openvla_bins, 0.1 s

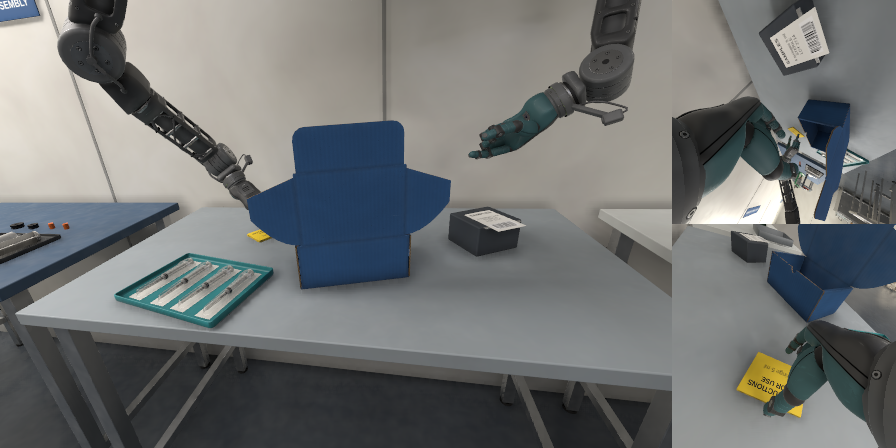R -205 -3 923, 22 81 55, 68 27 -68, 59, tips 15 -3 124, 15 97 125, 6 43 74, -10 40 66. L 290 -156 617, -95 29 -10, 0 -33 -94, 29, tips 15 -16 124, 15 -77 125, 6 -43 74, -10 -40 66. Base. Camera 366, -6 -93 -37

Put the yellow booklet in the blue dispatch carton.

128 129 128 128 128 128 156 128 128 128 128 128 128 128 128 128 128 128 128 128 128 128 128 128 128 76 128 128 128 128 128 128 128 128 128 128 128 128 128 128 128
